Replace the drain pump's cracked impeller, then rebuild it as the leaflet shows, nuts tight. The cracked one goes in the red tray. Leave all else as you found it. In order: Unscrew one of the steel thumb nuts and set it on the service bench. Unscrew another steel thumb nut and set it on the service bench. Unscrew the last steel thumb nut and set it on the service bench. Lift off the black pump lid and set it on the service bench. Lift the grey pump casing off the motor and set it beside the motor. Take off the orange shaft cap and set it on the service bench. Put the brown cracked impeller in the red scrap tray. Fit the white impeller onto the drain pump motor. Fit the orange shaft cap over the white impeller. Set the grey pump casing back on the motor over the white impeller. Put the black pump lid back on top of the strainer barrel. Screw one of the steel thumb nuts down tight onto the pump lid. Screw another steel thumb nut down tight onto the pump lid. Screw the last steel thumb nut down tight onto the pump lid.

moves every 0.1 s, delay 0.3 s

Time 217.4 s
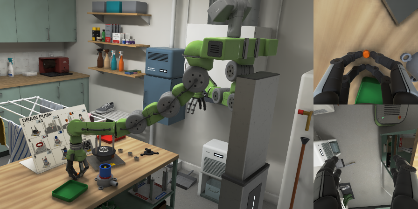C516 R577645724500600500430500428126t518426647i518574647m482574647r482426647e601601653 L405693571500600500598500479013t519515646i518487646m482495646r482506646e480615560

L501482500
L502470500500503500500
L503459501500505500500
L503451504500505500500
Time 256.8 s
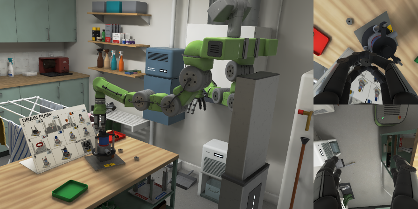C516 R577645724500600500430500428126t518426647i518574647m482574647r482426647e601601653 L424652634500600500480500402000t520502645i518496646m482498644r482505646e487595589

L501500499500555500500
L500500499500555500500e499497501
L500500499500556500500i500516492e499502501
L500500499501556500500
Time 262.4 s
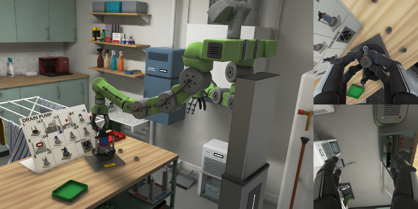C516 R577645724500600500430500428126t518426647i518574647m482574647r482426647e601602653 L424653634500600500600500501014t518515647i518485647m482485647r482515647e486607590

L502498498
L502496498
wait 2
Lr500499500
Lt500495500i500505500m500505500r500495500
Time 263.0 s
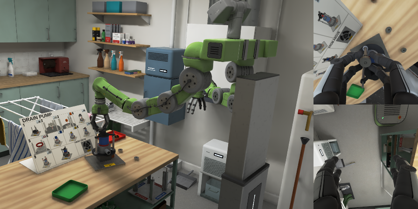C516 R577645724500600500430500428126t518426647i518574647m482574647r482426647e601602653 L424652633500600500600500500014t518515647i518485647m482485647r482515647e486607590

L501499499500501500500
L501499499500502500500t500495500i500505500m500505500r500494500
L501499499500502500500t500495500i500505500m500505500r500494500
L501499499500502501500t500495500i500505500m500505500r500494500
L501499499500505501500t500495500i500505500m500506500
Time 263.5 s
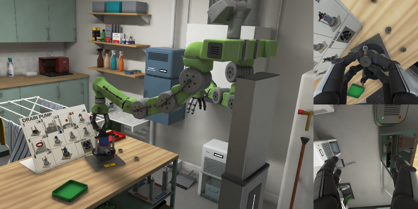C516 R577645724500600500430500428126t518426647i518574647m482574647r482426647e601602653 L424652633500600500600500499005t518510647i518489647m482489647r482510647e486607590

L501499499500524500500t500497499i500505498m500505498r500494497
L501499499500544500500t500492497i500512495m500512495r500487494
L501499499500554500500t500488494i500518491m500517491r500481490
L501499499500556500500t500488494i500519491m500518491r500480490
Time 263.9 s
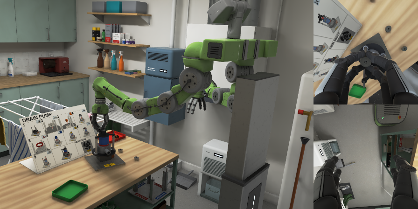C516 R577645724500600500430500428126t518426647i518574647m482574647r482426647e601602653 L424652633500600500600500491000t519506647i518492647m482492648r482507648e486607590

L501499499500556499500i500518491
L501499498500556499500
L501499498500556500500
L501499498500556500500
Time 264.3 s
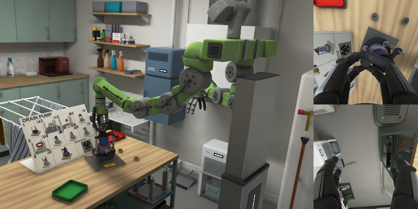C516 R577645724500600500430500428126t518426647i518574647m482574647r482426647e601602653 L424652633500600500563500422000t519503645i518496646m482495646r482506647e486606590

L501499498500556500500
L501499498500556500500
L501498499500556500500
L501498498500556500500
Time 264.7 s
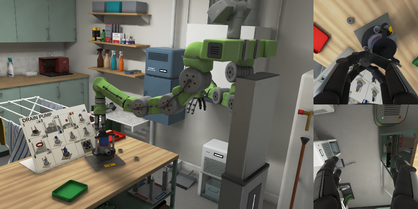C516 R577645724500600500430500428126t518426647i518574647m482574647r482426647e601602653 L424652633500600500474500403000t519502645i518495646m482497645r482503646e487604590

L501498498501556500500r500483491
L501498498500556500500m500513493
L501498498500556500500
L501499498500556500500
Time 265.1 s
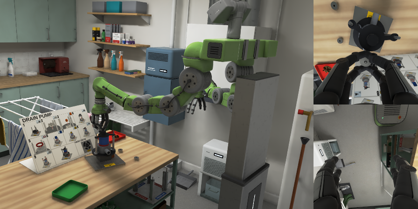C516 R577645724500600500430500428126t518426647i518574647m482574647r482426647e601602653 L424652633500600500416500445000t519502645i518495646m482498645r482504646e487602589

L501498498500556500500
L501498497500556500500
L501498497501555500500
L500498498501556500500
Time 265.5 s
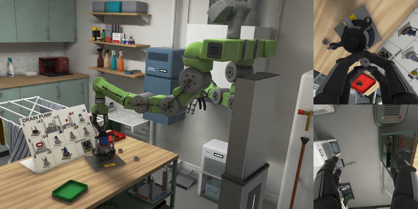C516 R577645724500600500430500428126t518426647i518574647m482574647r482426647e601602653 L424652633500600500403500525000t519502645i518495646m482498645r482504646e487598589

L500498498500556500500
L501498498500556501500
L501498498501556501500
L500498498501556500500
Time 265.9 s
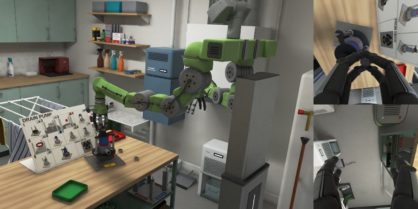C516 R577645724500600500430500428126t518426647i518574647m482574647r482426647e601602653 L424652633501600500454500589000t520502645i518495646m482498645r482504647e488595589

L500498498500556500500
L501498498500555500500
L501498498500556500500
L501498498500552500500
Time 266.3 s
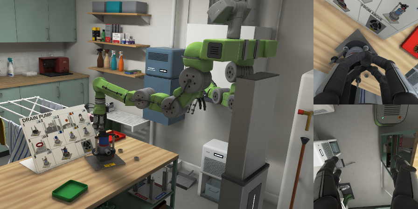C516 R577645724500600500430500428126t518426647i518574647m482574647r482426647e601602653 L424652633500600500544500590000t520502645i518496646m482498645r482505647e488592589

L501498498500533500500
L501498498500512500500
hold
hold
